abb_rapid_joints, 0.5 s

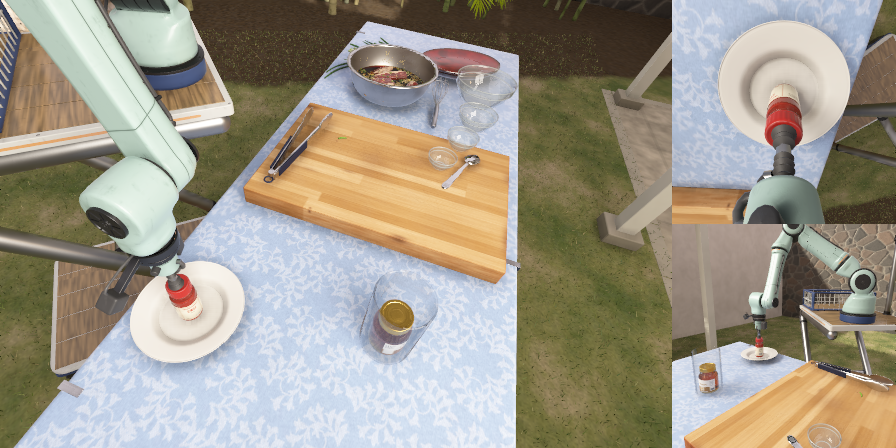R joints 112 50 20 121 -57 18 -106, 172 -551 110, 0 -1 -100, -89 45 0, 0. Camera 254 -901 626, 33 55 -77, 90 -43 8
MoveAbsJ [112.4,49.8,20.3,121.3,-57.3,18.5,-106.2], vmax, fine, tool0;
g_MoveTo 0.0;

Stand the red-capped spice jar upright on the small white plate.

MoveAbsJ [113.1,50.2,21.1,121.0,-56.8,19.2,-107.0], vmax, fine, tool0;
g_MoveTo 40.0;
